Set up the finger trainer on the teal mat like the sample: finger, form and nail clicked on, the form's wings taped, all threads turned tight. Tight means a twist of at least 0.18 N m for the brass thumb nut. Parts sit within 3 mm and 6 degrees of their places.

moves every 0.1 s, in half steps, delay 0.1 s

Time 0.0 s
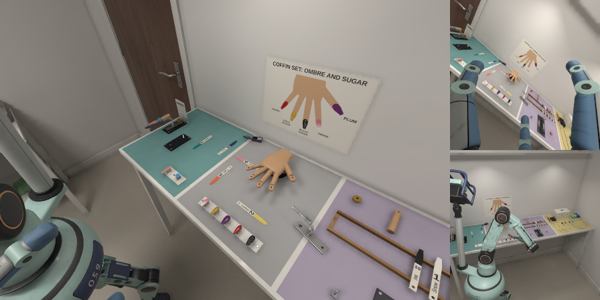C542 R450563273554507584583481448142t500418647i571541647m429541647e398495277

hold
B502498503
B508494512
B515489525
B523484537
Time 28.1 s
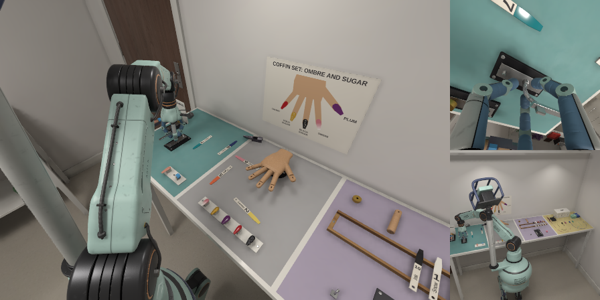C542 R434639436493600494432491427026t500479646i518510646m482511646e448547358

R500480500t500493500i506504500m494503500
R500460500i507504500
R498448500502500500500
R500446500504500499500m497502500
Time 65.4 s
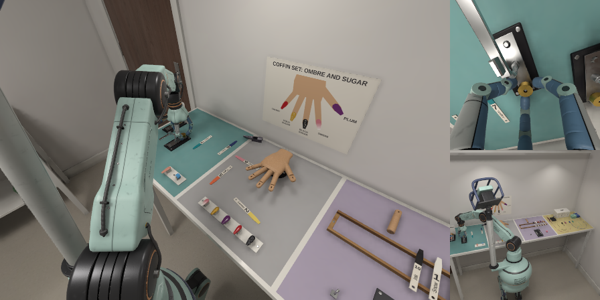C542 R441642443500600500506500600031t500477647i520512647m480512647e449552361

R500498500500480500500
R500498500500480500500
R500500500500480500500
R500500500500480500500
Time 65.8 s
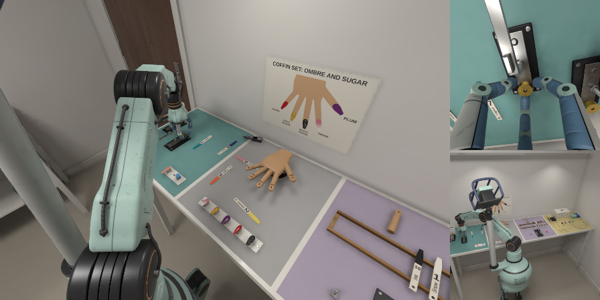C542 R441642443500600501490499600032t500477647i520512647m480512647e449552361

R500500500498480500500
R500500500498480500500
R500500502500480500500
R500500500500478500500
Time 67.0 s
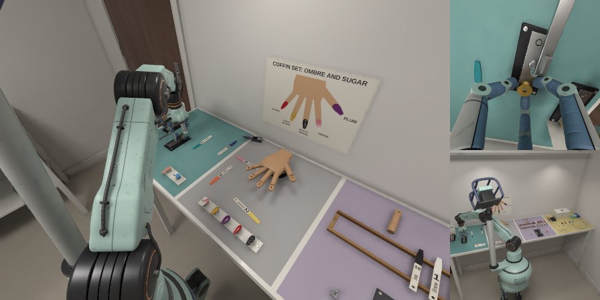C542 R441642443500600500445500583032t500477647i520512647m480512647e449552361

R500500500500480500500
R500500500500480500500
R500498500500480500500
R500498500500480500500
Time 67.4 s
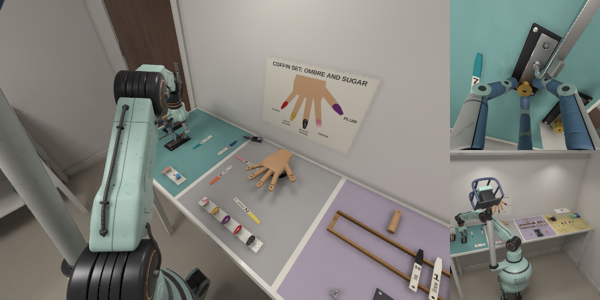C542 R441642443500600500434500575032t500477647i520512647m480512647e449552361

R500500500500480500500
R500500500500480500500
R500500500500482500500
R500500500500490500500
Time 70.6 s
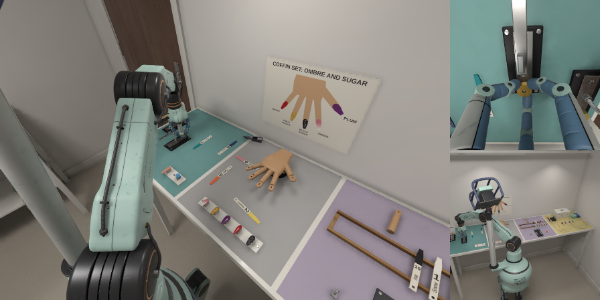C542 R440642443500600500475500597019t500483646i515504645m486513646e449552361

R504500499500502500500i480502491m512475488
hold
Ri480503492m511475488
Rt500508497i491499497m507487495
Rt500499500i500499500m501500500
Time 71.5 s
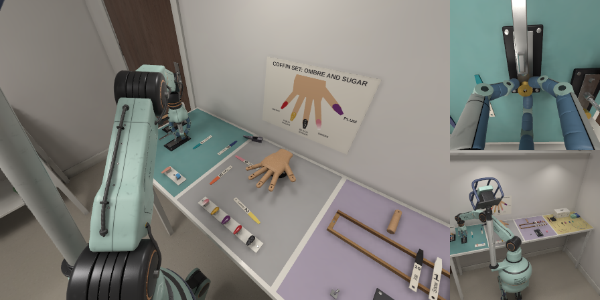C542 R441642443500600500476500597026t500479646i519505646m483515646e449552361

Ri499501499
Ri499501499
hold
Ri499501499
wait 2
Rt500504501i501506502m501494501
Ri502505502
Rt500504500m502494500
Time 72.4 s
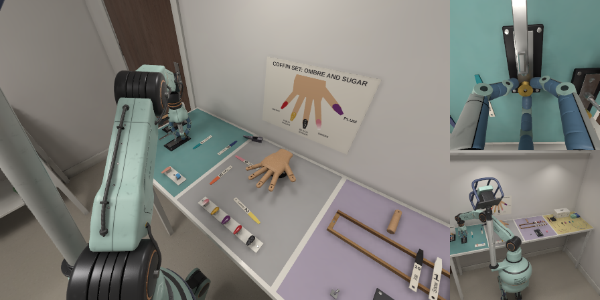C542 R441642443500600500476500597026t500480647i519509645m483513647e449552361

Rt500501499i500501500m501498499
Rt500507497i492496497m509494495
Rt500510495i487493494m513492493
hold
Rt500511495i489493494m515491492
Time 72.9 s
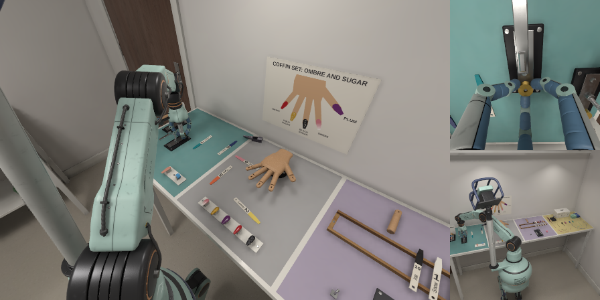C542 R441642443500600500476500597021t500483646i517510645m484510646e449552361

R498500500500512500500t500513494i486492493m517490490
R498498502500532500500t500514493i485491492m519489489
R498498502500546500500
R498498500502550500500t500516492i482491491m520487488
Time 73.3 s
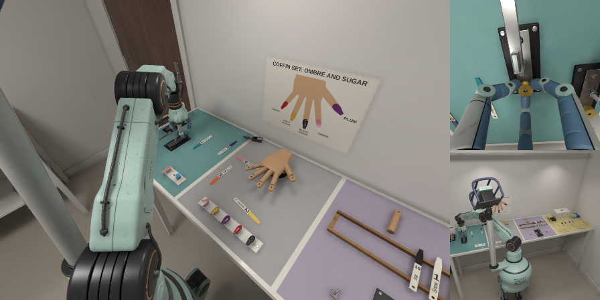C542 R441643443500600500492500600020t500483646i517508645m485511646e449552361

R498498500502538500500t500518490i479492488m520484486
R498498502500518500500t500520489i475492486m521481484
R498498502500506500500m520480484
Ri474494486m519479484
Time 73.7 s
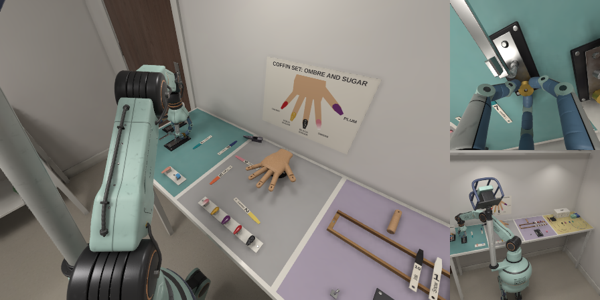C542 R441643443500600500513500599020t500484646i518506645m488513646e449552361

Rm519478484
R498498502500512500500
R498498502500532500500
R498498502502536500500i474496486m518477484
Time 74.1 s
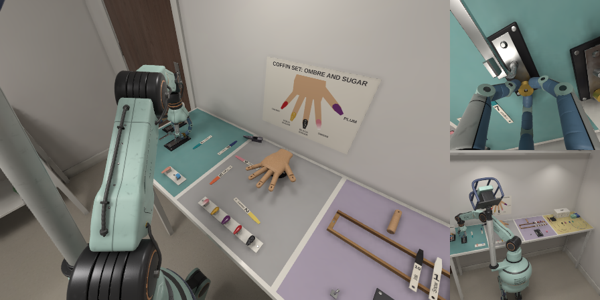C542 R441643443500600500520500598019t500484646i517505645m488513646e449552361

Rm518475483
R500498500500506500500i475499487m517474483
hold
Ri475501487m517472483
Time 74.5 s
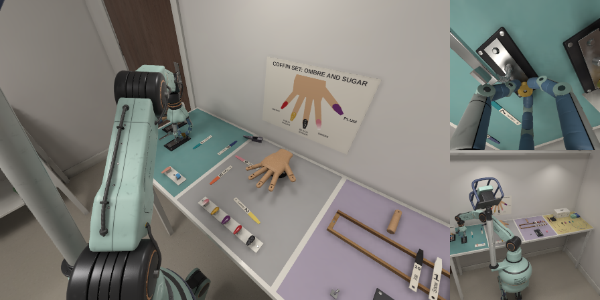C542 R441643443500600500532500595019t500484646i516504644m487514646e449552361

Rt500510495i488498494m511486492
Rt500501500i500499500m501500500
Rt500498500i502501500m498501500
Rt500496500i503503500m496501500
Ri502503500m496501500
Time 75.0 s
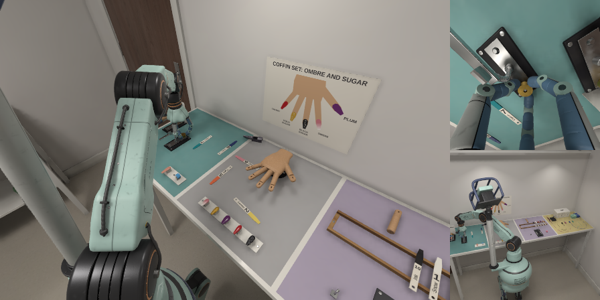C542 R441642443500600500533500594024t500481646i519504644m486516646e449552361

hold
Rt500498500i501502500m498500500
Rt500497500i501504501m497498500
Ri501505501m497497500
Ri501504502m497497501
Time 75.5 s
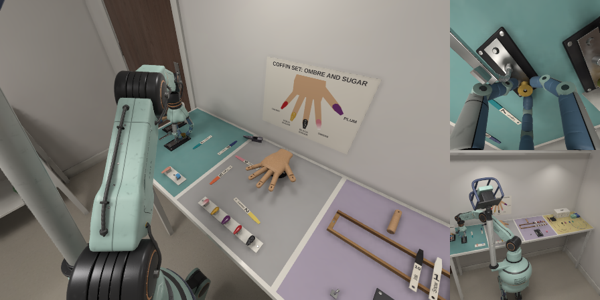C542 R441642443500600500533500594029t500478646i520507645m482516646e449552361

Ri501503501
Rm499498500
Rt500499501
R500500500500476500500t500502499i497499499m504497498
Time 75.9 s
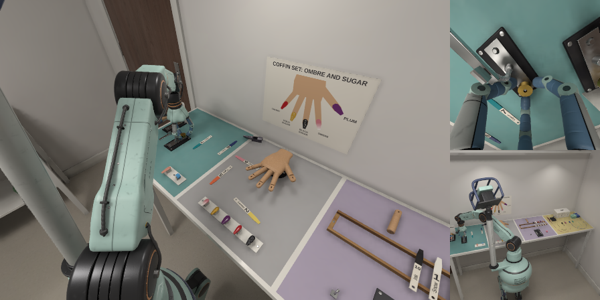C542 R441642443500600500533500594032t500476646i521512646m479513647e449552361

R500500500500436500500t500508497i489494496m512493495
R500500500500410500500t500504498i495498498m505497498
R500500500498400500500t500509497i489494495m512493494
R500500498498422500500t500496503i505502503m497503502
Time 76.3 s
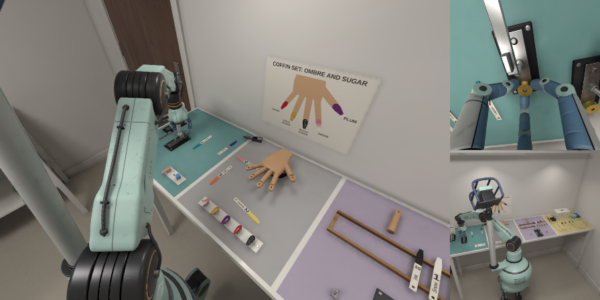C542 R441642443500600500483500599023t500481644i516510645m483509645e449552361

R498500500500462500500t500495503i506502503m496504502
Rt500494503i507501503m496506503
R500500500t500498501m498503501
Rt500500499i500500499m500501500
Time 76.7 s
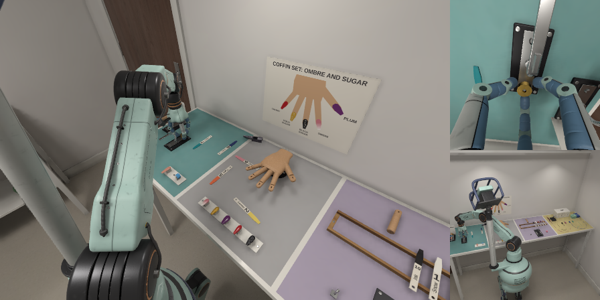C542 R441642443500600500458500591033t500476648i521512647m479512647e449552361

Rt500501499i499499499m501499499
Rt500507499i494497499m506496499
Rt500505500i496498500m505497500
Rt500505500i496498500m504497500
Rt500499500i496498500m500500499
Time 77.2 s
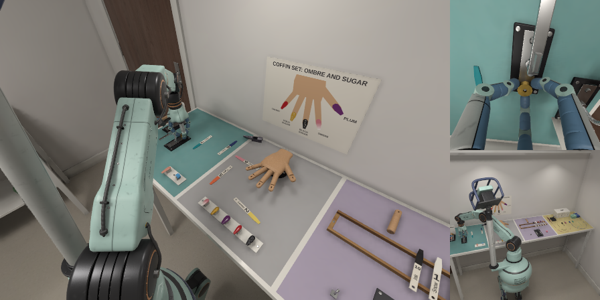C542 R441642443500600500458500591024t500481647i517510647m482510647e449552361

Ri498499500m500500499
Rt500513494i485491492m517490491
Rt500524488i474485482m529483482
Rt500522489m527484483
Rt500523487i473485480m529482480
Rm528482480
Ri473486481
hold
R500498500500502500500
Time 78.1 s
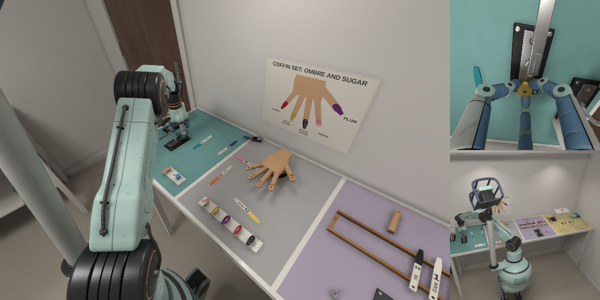C542 R441643443500600500458500591019t500483646i515508646m484510646e449552361

R500498500500520500500
R500498500500540500500
R500498500500548500500i472488481m527480479
R500498500500548500500t500524487i470489480m528477478
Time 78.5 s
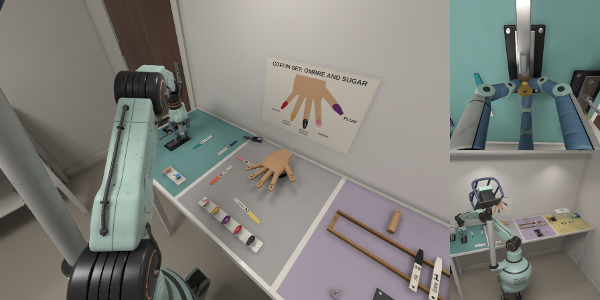C542 R441643443500600500477500597019t500483646i516505645m486513646e449552361

R500498500502530500500t500526484i465489475m529474474
Rt500529481i462488471m532472469
Rt500530480i460487469m533471468
Ri460487469
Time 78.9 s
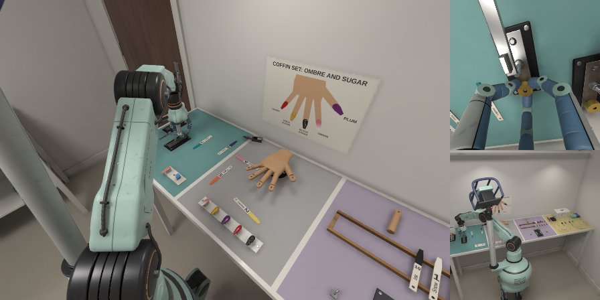C542 R441643443500600500495500600019t500484646i516505645m487513646e449552361

R500498500500504500500i460487469m532471468
R500498500500522500500
R498498500500538500500
R498498500500528500500t501530480i459489469m531469468
hold
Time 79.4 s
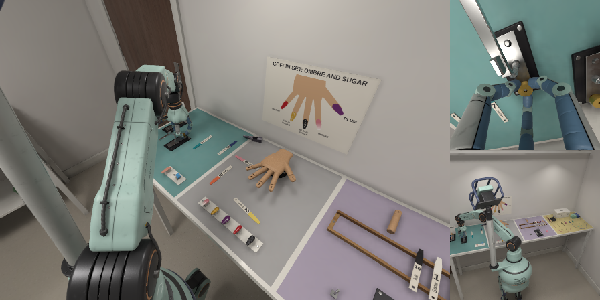C542 R441643443500600500510500600019t500484645i517504645m488513645e449552361

hold
R498498500500520500500t501530480i458491468m530467467
R498498500500534500500
R498498500500524500500
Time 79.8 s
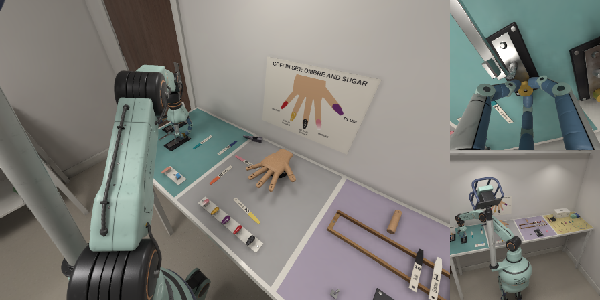C542 R441643443500600500519500598019t500484645i517505645m488513645e449552361

Rt501530481i458492469m529466467
R500498500t501530480i458493469m529465466
R502498498500502500500t501530480i459494470
Rt501523486i467493477m528471473
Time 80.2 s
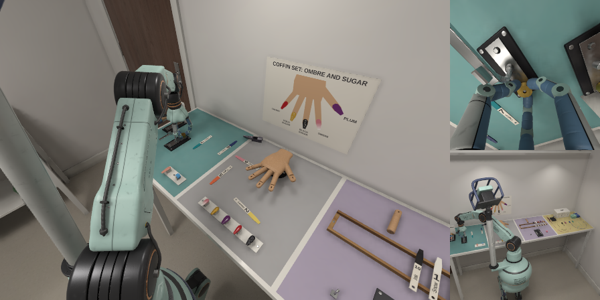C542 R440643443500600500529500596018t500484645i514504645m486514646e449552361

Rt500508496i489497495m510490494
Rt500499500i501500500m500501500
Rt500497500i503502500m498501500
Rt500495500i503503500m496501500
hold
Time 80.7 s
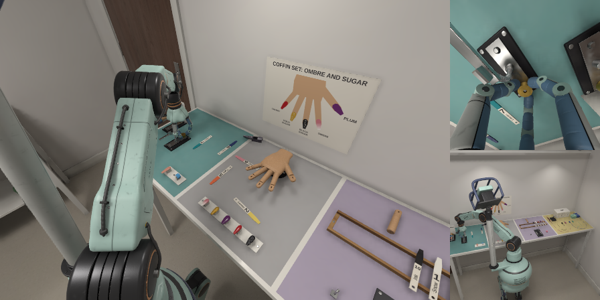C542 R441642443500600500529500596023t500482646i517505646m486516646e449552361

Rt500498500
hold
hold
hold
R502482500t500491500i508507500m492502500
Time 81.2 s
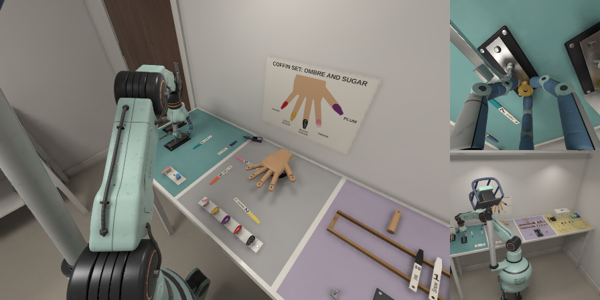C542 R441642443500600500529500596028t500478646i519507646m482517646e449552361

R505464497502502500500t500491501i508508501m491501500
R513460488502506498500t500492501m492500500
R527464479504510499500i504504501m495499500
R553468464509516498500t500498500
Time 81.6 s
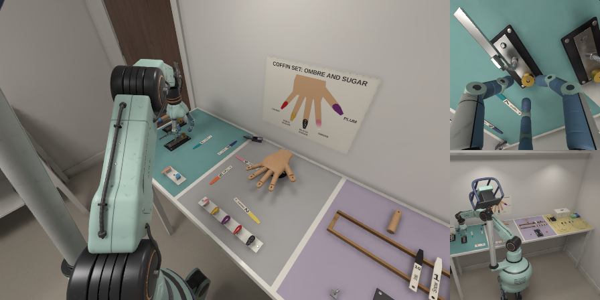C542 R444634440501600502533498594046t500469647i527514646m474517646e451546357

R572472450511522496500
R582472444513526495500i500501500
R582472442513528497500i500501500
R583472440513528497500
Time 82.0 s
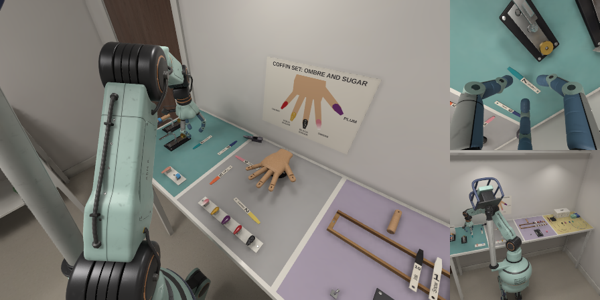C542 R459629431504599510548489587048t500468646i527515647m473516646e457535346

R584472443513528497500
R584472443513528499500
R584474443515528499500
R582474442515526499500
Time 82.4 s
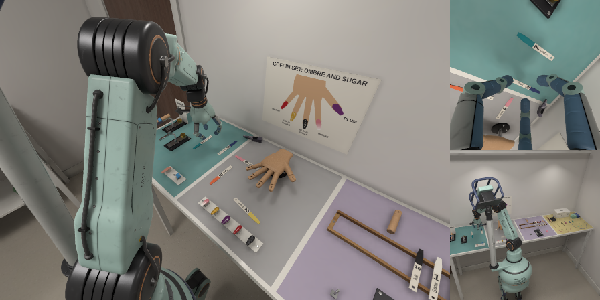C542 R478623418509598520565480573048t500468646i527516647m473516646e463523331

R582474442515526499500
R584476443512528501500
R584480443510528500500
R586482443510528500500
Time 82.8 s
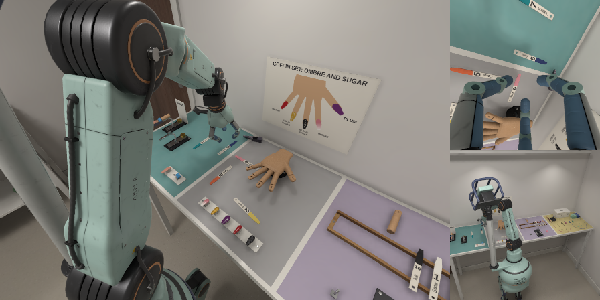C542 R499617404514595528580472553048t500468646i527516647m473516646e466515314

R584486443508528502500
R584492443506528501500
R586494441504528501500
R586496441502528500500
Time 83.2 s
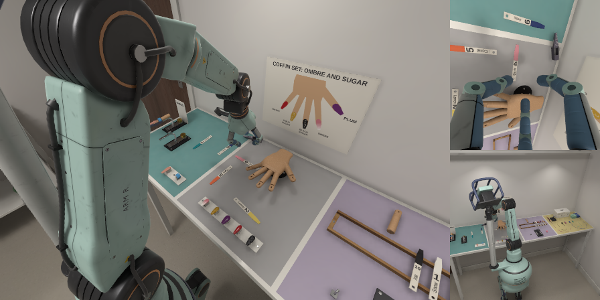C542 R516615392518594530589471535048t500468646i527516647m473516646e467514308

R586500443500528500500
R586502443500528500500
R586502443500530502500
R586504443500530502500
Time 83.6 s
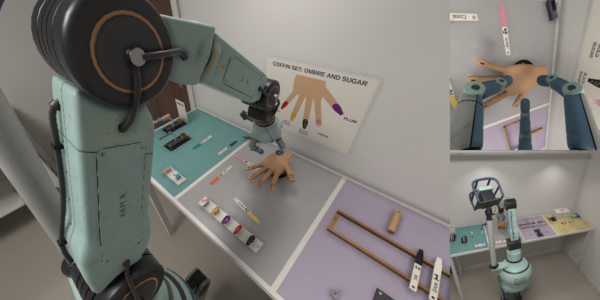C542 R537615378523594526595473512048t500468646i527516647m473516646e471514306

R586508443502528502500
R588510443502528502500
R586514443502528502500
R586518443501528504500
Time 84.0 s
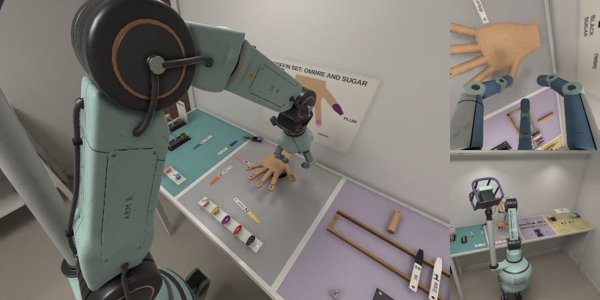C542 R554616367526594523597475494048t500468646i527516647m473516646e476516307

R584520444499528506500
R584524444499528506500
R586526445501528506500
R586528445501528506500
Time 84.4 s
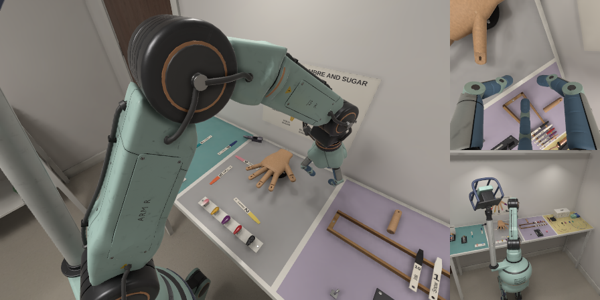C542 R576622352525595517594481471048t500468646i527516647m473516646e490523308

R584530444499528506500
R584528444499526506500
R586528443499528506500
R586530443499528506500
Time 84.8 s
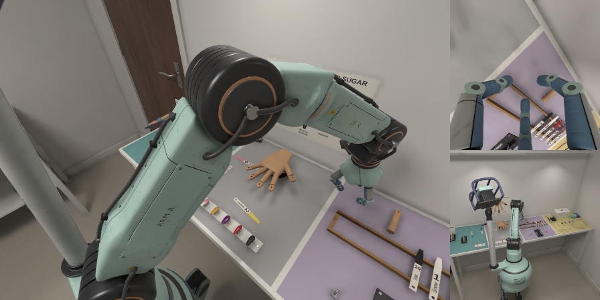C542 R592628341522597513588486455048t500468646i527516647m473516646e501529308

R584528444499528504500
R581526448497526503500
R574526453497524503500
R557522463500520502500
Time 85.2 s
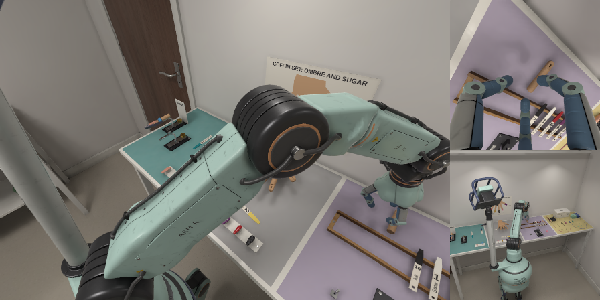C542 R610634329520598507577489438048t500468646i527516647m473516646e516542306

R538512474500514500500
R519504488
hold
R500500500
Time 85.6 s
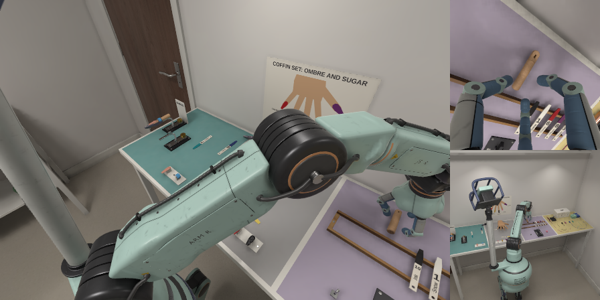C542 R617636324519598506572490431048t500468646i527516647m473516646e523551304

R500500500
R500500500500500502500t500504500i497498500m503498500
R502504500499502506500t500503499i495497499m504497499
R502508500495502511500t500503500i497498500m503498500
R502512500495502515500t500503500i495497499m504497499
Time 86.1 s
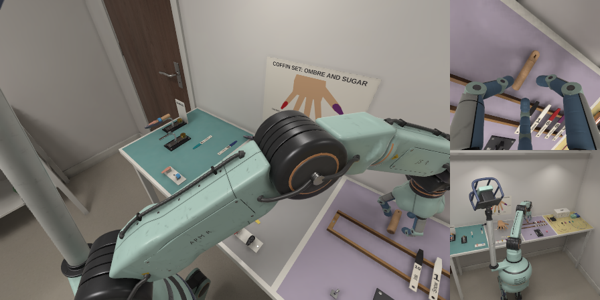C542 R617637324517599505572491431042t500471646i524514646m475515646e525555304

R502514500496502518500t500501501i500500501m500500501
R504514501496504518500t500503500i495497499m504497499
R502516500497504516500t500499500i502501500m499501500
R500518500498502510500t500499500i502501500m499501500
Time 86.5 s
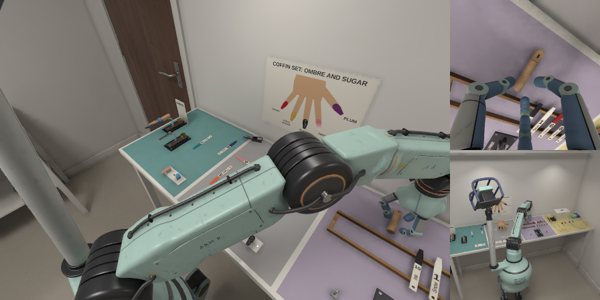C542 R617640324504600501571498430036t500473646i521512646m478513646e532568304

R500520500499500506500
R500522500
R500522500
R500514500
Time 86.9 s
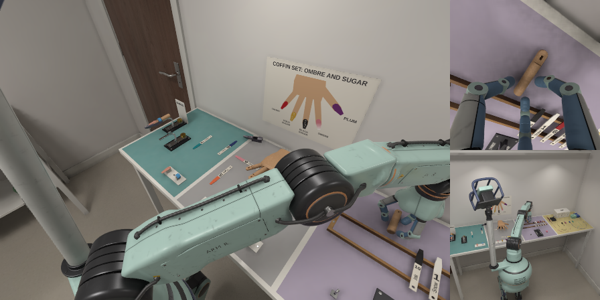C542 R617644324500600500571500429040t500472646i524514646m476514646e533572304

hold
hold
hold
Rt500512500i490494500m509494500
hold
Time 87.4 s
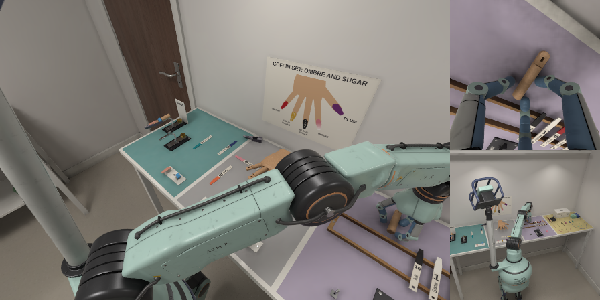C542 R617646324500600500571500429037t500474647i523513647m477513646e533573305

Rt500511500i490494500m510494500
Rt500501498i497498498m502499498
Rt500505496i494496495m506496495
Rt500509494i489493492m510493493
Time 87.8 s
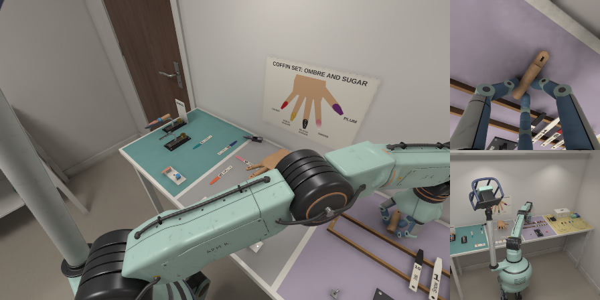C542 R617646324500600500571500429023t500480646i516510646m484510645e533573305

hold
Rt500510496m508494496
Ri494494497
hold
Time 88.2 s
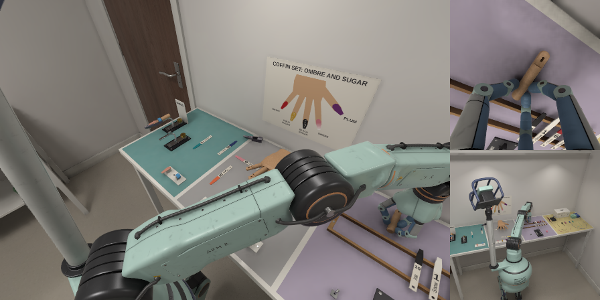C542 R617646324500600500571500429015t500481646i510509643m489509643e533573305

hold
R489484506500496498500
R477470513501490496500
R449464528504476493500
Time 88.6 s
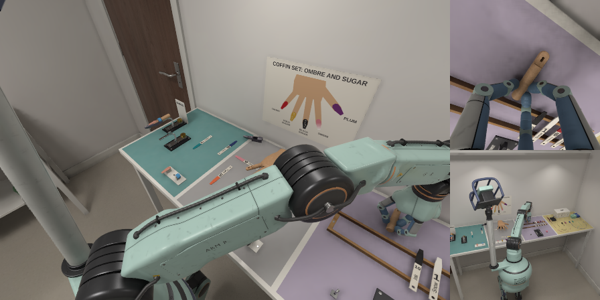C542 R616643325501600501572500431015t500481646i509509643m490509643e532570305

R426466541506464491500
R410464548506458489500
R405466549506456489500
R403466549505456489500
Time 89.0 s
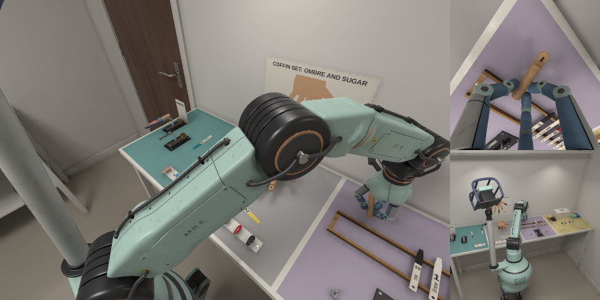C542 R600636334508599506588495453014t500481646i509509643m490509643e518546308

R405466549505456487500
R407468549503456486500
R407468549503458486500
R405466551501458486500
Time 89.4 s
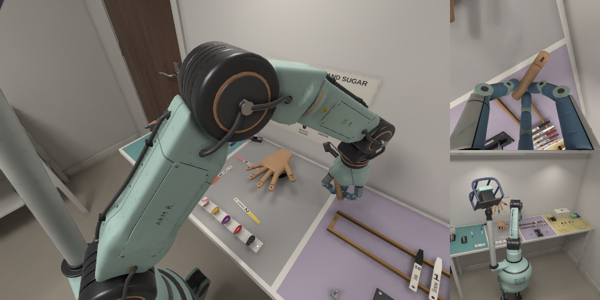C542 R577627347518597514598484488014t500481646i509509643m490509643e495525309

R407466549501458486500
R407468551499456485500
R407472549497458487500
R407474551496458489500
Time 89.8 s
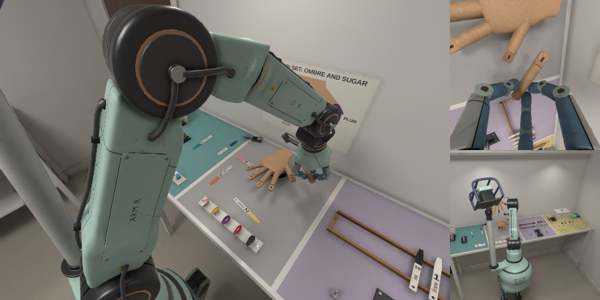C542 R556620359524595519594472520014t500481646i509509643m490509643e478516306

R407478551498456489500
R407482551496456491500
R407484551495456493500
R407488551495456497500
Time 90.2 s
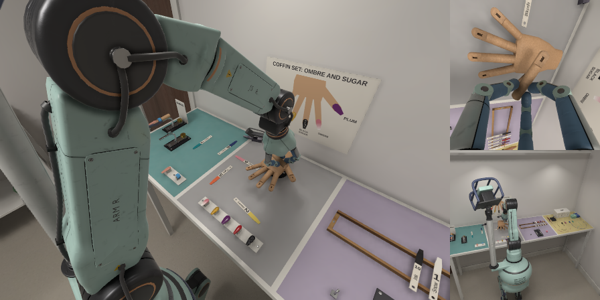C542 R538616369525594524582466547014t500481646i509509643m490509643e470513303

R407490553494456499500
R407490553495456497500
R405490553495456497500
R405490553495454497500
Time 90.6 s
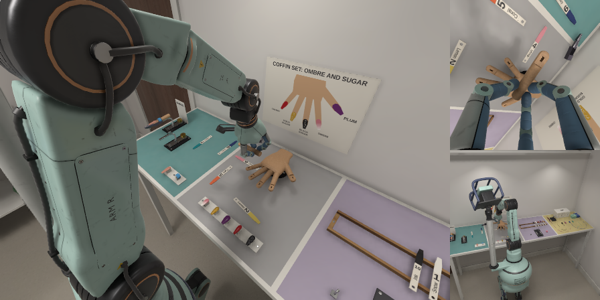C542 R517614381520594527560466573014t500481646i509509643m490509643e464511301

R404490555497454497500
R406490555499456496500
R407492553499456496500
R407492553499456496500
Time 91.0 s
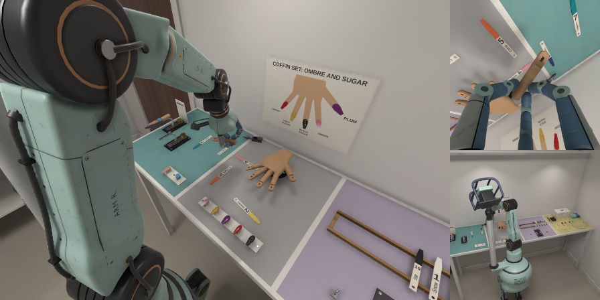C542 R495612392515594530531467589014t500481646i509509643m490509643e462511301

R406492555499454496500
R404492555499454496500
R405492553499456494500
R407496553497456493500
